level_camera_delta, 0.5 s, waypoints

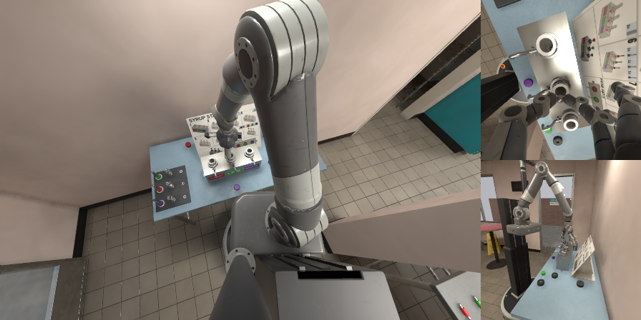R -60 734 428, 0 100 0, 3 0 100, 10, tips 0 -19 175, 30 99 174, 0 15 177, -30 95 176. Base. Head 0 63. Camera 944, 0 89 45, 100 0 0

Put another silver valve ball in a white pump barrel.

R507527501500500499490t500505498i500495502m500492497r500500500 B500500500
